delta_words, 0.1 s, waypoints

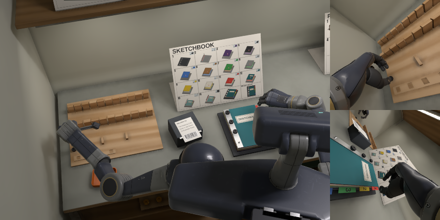R 376 1325 1095, -31 83 46, -86 -45 24, 9, tips 15 30 124, 15 64 126, 6 44 74, -10 40 66, -21 39 60. L -432 1345 954, -7 100 -1, 32 1 -95, 27, tips 15 -26 124, 24 -68 125, 7 -67 125, -10 -41 66, -22 -39 59. Base. Camera 1422, -3 77 63, 100 4 0

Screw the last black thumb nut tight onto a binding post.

R right 1t500500500i500500500m500500499r500500499l500500500 L left 12 down 7 near 3 tipaway 0 close 1t500500500i500500500m500501500r500500500l500500500 B500500500
